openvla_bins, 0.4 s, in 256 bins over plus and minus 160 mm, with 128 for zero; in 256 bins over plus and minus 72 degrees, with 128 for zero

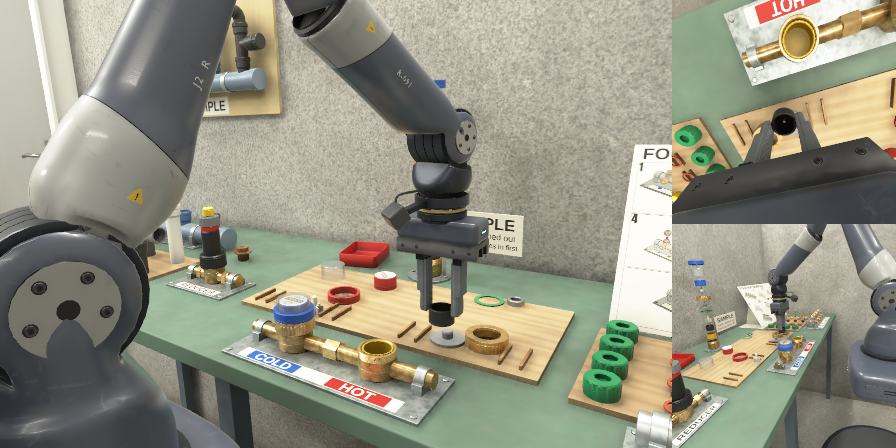R 144 108 655, 5 97 22, -81 -9 58, 34. Base. Camera 340, -4 -97 -23

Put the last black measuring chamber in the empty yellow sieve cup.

69 134 98 128 128 128 57 128 128 128
